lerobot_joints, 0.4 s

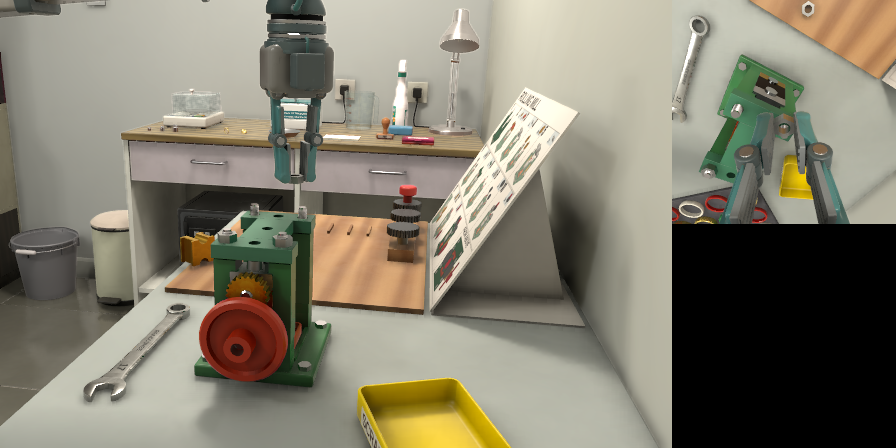R joints -10 96 148 148 0 -96 -110, 791 124 196, 0 -1 -100, 87 50 0, 16. Torso joints 653. Base. Camera 931 -569 336, -13 95 -28, 99 14 3
{"j1.pos": -9.6, "j2.pos": 96.1, "j3.pos": 147.9, "j4.pos": 147.9, "j5.pos": -0.3, "j6.pos": -96.2, "j7.pos": -110.5, "grip.pos": 17, "t1.pos": 652.6, "forward.pos": 0.0, "left.pos": 0.0, "turn_left.pos": 0.0}

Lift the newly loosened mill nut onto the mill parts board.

{"j1.pos": -13.1, "j2.pos": 92.4, "j3.pos": 139.2, "j4.pos": 139.2, "j5.pos": -0.1, "j6.pos": -92.6, "j7.pos": -51.4, "grip.pos": 0, "t1.pos": 652.6, "forward.pos": 0.0, "left.pos": 0.0, "turn_left.pos": 0.0}
